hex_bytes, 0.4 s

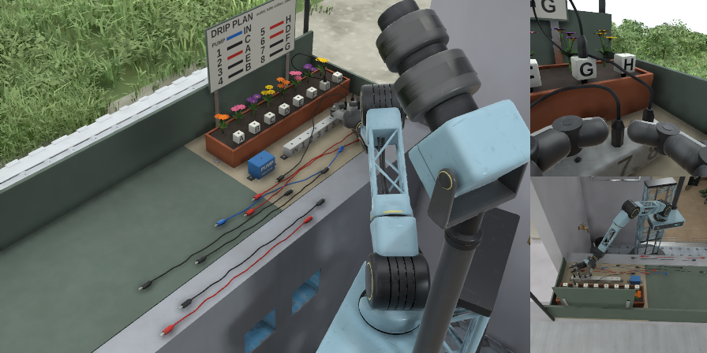R 320 1295 1941, -23 10 97, 97 1 23, 17, tips 0 -22 157, 30 110 169, 0 19 160, -30 99 174. Camera 2276, 0 65 76, 100 0 0

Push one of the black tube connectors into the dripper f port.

9D47F152372D643904D9880081880180085E7B28007F480A8008B9782
